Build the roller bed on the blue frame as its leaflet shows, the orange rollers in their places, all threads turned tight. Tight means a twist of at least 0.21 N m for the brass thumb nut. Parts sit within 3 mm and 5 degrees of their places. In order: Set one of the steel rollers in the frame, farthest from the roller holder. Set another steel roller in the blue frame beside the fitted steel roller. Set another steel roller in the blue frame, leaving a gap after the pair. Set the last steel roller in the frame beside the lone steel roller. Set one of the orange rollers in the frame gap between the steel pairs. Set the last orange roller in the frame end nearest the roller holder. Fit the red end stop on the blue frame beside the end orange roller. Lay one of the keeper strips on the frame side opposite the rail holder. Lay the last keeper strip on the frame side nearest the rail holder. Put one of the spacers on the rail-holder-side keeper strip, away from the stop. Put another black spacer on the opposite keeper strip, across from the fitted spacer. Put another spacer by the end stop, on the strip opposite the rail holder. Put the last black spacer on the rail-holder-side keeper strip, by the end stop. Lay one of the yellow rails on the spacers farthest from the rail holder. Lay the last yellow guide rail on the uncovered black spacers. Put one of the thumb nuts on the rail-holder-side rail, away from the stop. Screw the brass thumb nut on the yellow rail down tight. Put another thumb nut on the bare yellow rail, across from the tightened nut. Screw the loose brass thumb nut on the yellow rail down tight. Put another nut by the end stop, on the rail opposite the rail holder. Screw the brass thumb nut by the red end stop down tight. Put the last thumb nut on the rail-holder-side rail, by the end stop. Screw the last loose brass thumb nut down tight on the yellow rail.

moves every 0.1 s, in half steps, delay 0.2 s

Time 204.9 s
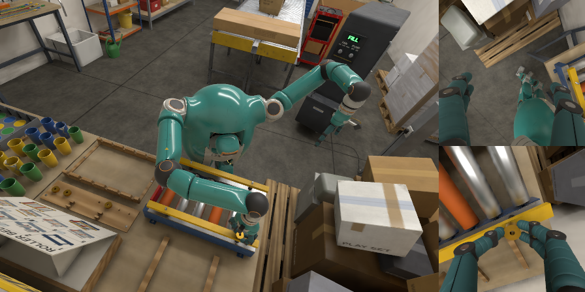C547 R543697317500600499574500432020t500480645i512516646m488519647e476648347 L639649410500600500422500437126t500575645i512426647m488426647e644607483

R500502497499618499500t500521491i500486494m500484494
R499502499499618499500i500486494
R499502499499618499500t500521491i500485494m500483494
R499502499499620499500t500521491
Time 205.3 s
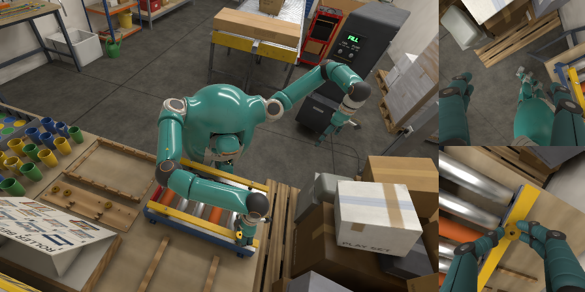C547 R543697317500600500499500400019t500481645i512515645m488518646e476648347 L639649410500600500422500437126t500575645i512426647m488426647e644607483

R499502499499620499500
R499502499499618499500
R499500501500618497500
R499500501500618497500
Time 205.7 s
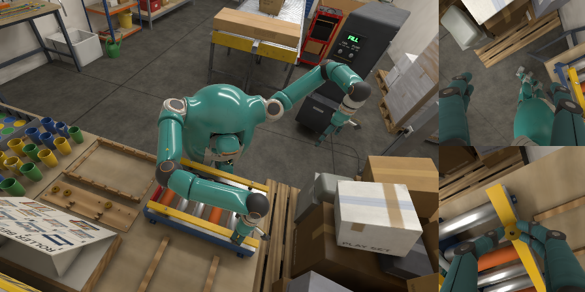C547 R543697316500600499423499437019t500481645i512515645m488518646e476648347 L639649410500600500422500437126t500575645i512426647m488426647e644607483

R499502501500618500500
R500500503500618500500
R501500501499618499500
R501500501499618499500e501512501
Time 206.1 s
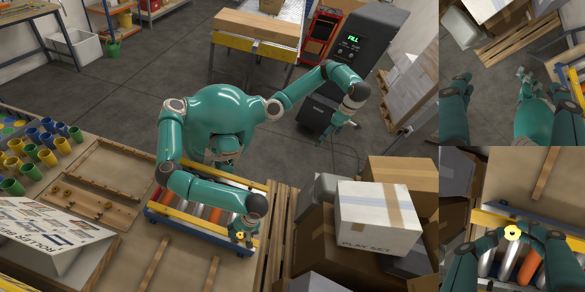C547 R543697316500600500402500518019t500481645i512515645m488518646e476649347 L639649410500600500422500437126t500575645i512426647m488426647e644607483

R501500501499618499500
R503500503500618497500
R503500503500618497500
R504500501499618499500
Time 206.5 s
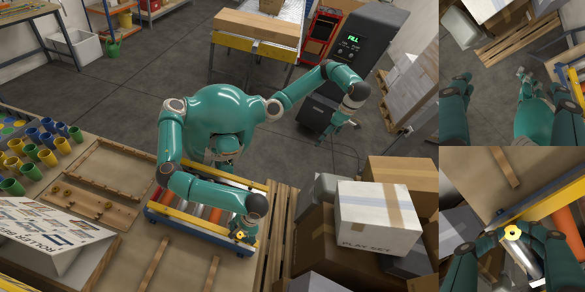C547 R542697316500600499450500587019t500481645i512515645m488518646e476651347 L639649410500600500422500437126t500575645i512426647m488426647e644607483

R504500501499620499500
R504500501499618499500
R504500501499618499500
R506500500499618499500
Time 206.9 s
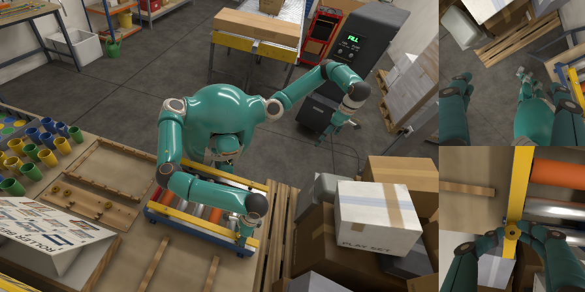C547 R542697316500600499534501594019t500481645i512515645m488518646e476651347 L639649410500600500422500437126t500575645i512426647m488426647e644607483

R504500499499618499500t500515494i500489496m500488496
R504500499500618497500t500505498i500496499m500496499
R504500499499602499500t500499500i500501500m500501500
R503500497499522499500t500498500i500502500m500502500
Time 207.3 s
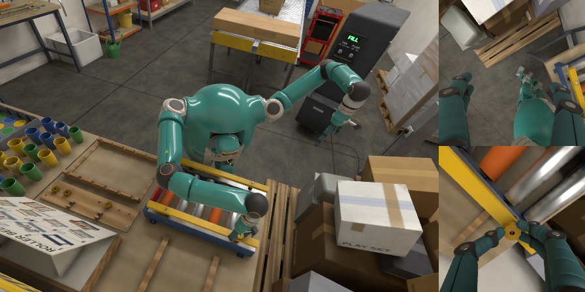C547 R542697317500600500594501535019t500480645i512515645m488518646e477652347 L639649410500600500422500437126t500575645i512426647m488426647e644607483

R503500497500432500500t500498500i500504500m500504500
R501500499501388501500t500498500i500504500m500505500
R501500499501378501500t500498500i500503500m500504500
R500500500500378500500
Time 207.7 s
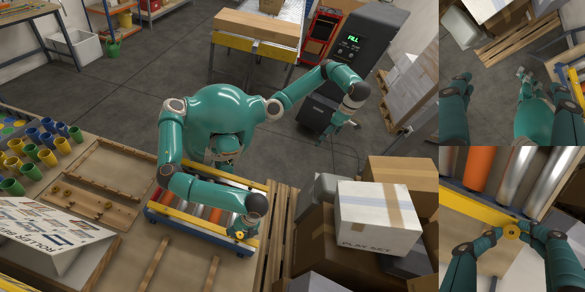C547 R543697316500600500592500538026t500476645i512519646m488521646e477652347 L639649410500600500422500437126t500575645i512426647m488426647e644607483

R500500500500378500500i500503500
R500500500501380501500i500504501m500501500
R500500500500378503500m500501500
R500500500500378503500t500499500e500502500
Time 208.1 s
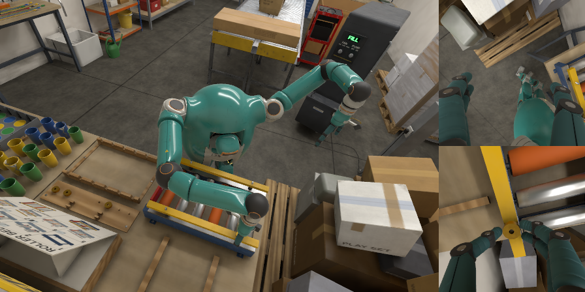C547 R543698316500600500528500596030t500475645i512521646m488524646e476650347 L639649410500600500422500437126t500575645i512426647m488426647e644607483

R500500500501380501500i500502500
R500500500501380501500i500501500m500501500
R500498500500380500500
R500500500501378501500
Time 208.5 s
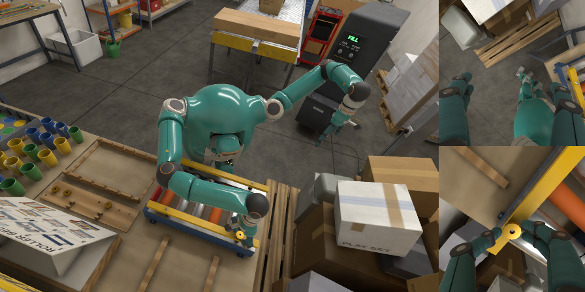C547 R543698316500600500443500582033t500474645i512524646m488524646e476650347 L639649410500600500422500437126t500575645i512426647m488426647e644607483

R500502500501380501500
R500500500501378501500
R499500499500378500500
R499500499500378500500
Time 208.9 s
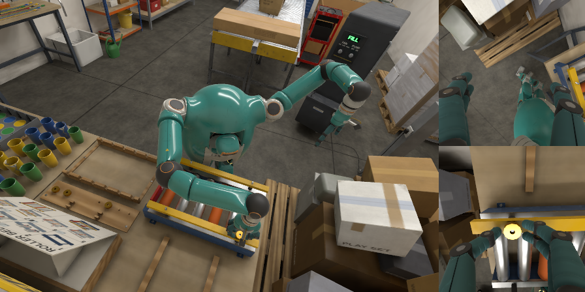C547 R543698316500600500400500508034t500474645i512525646m488525646e476649347 L639649410500600500422500437126t500575645i512426647m488426647e644607483

R500500500501378501500
R501500501501378501500
R501500501501378501500
R500500500500378500500
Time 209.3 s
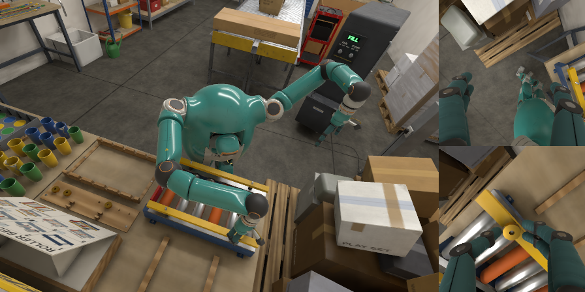C547 R543698316500600500432500427034t500474645i512525646m488525646e476648347 L639649410500600500422500437126t500575645i512426647m488426647e644607483

R499500499500378500500t500504500i500496500m500496500
R499500499500380503500
R500500500500380503500t500504500i500496500m500496500
R501500501501378501500t500499500i500496500m500496500
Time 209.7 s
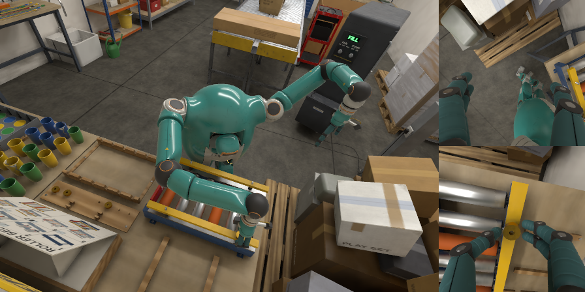C547 R543698316500600500514499401031t500475645i512523646m488524646e476648347 L639649410500600500422500437126t500575645i512426647m488426647e644607483

R500500500501394501500t500499500i500496500m500496500
R500500500500476500500i500496500m500496500
R500500500499566499500t500508498i500496499m500496499
R500500500499612499500t500520494i500489496m500489496
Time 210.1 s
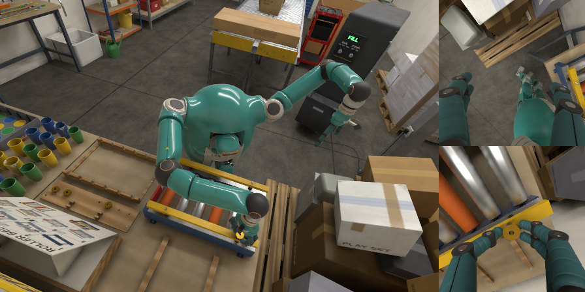C547 R543697316500600499578500438026t500476645i512519646m488519646e476647347 L639649410500600500422500437126t500575645i512426647m488426647e644607483

R500500500500622497500t500529487i500481492m500481492
R500500500500622497500t500527487i500481491m500481492e503510500
R501500499499620499500t500526488i500480492m500481492
R501500499500622500500t500523490i500482493m500482493
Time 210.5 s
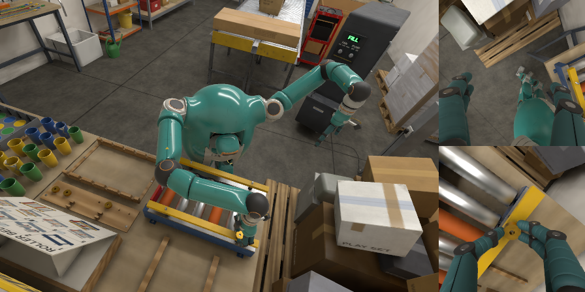C547 R543698317500600499511499401018t500481645i512516646m488517646e476648347 L639649410500600500422500437126t500575645i512426647m488426647e644607483

R500498497499622499500t500522490i500483493m500483493
R500498497499622499500t500521491m500484494
R499498499499622499500t500520491i500484493
R500498500499622499500t500520492i500484494
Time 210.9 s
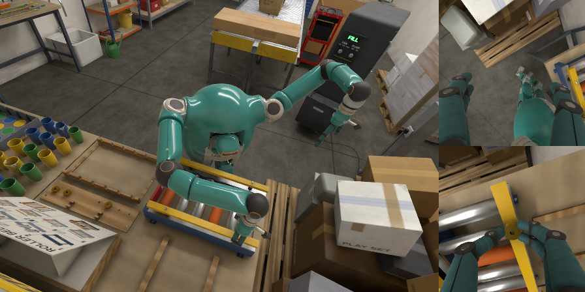C547 R543698316500600499430499429018t500481644i512516646m488517646e476649347 L639649410500600500422500437126t500575645i512426647m488426647e644607483

R500498500499622499500m500485495
R500498500499620499500
R500500500500622497500t500519492i500485494
R500500500500622497500
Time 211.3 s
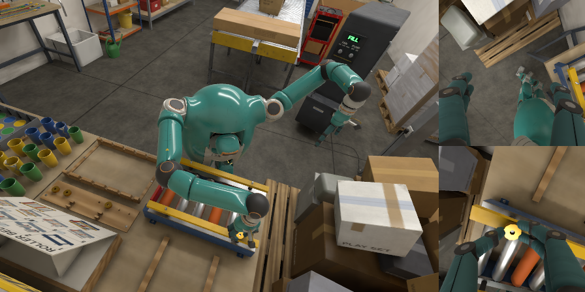C547 R543698316500600499400500509018t500481645i512516646m488517646e476649347 L639649410500600500422500437126t500575645i512426647m488426647e644607483

R500500500499622499500t500517493i500486495m500486495
R501500501499622499500m500487495e503510500
R501498501499622499500t500516493i500487495
R501498501499622499500m500488496
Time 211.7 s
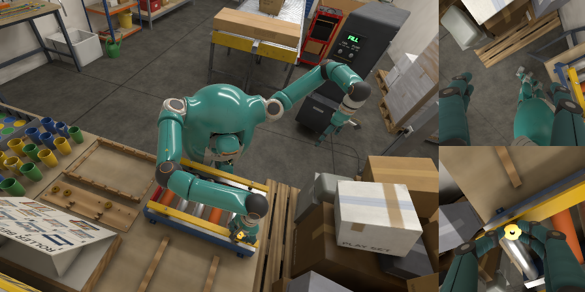C547 R543698316500600499445500584018t500481645i512516646m488517646e476650347 L639649410500600500422500437126t500575645i512426647m488426647e644607483

R501498501499622499500
R503498500499622499500
R503498500500622497500
R503498500499620499500
